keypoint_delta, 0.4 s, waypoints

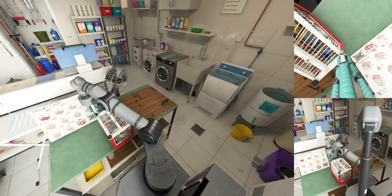R -424 634 518, 0 100 0, -78 0 -63, 25. Base. Camera 847, 0 66 75, 100 0 0

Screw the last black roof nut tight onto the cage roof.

R499500501509499509490499490 B500499500
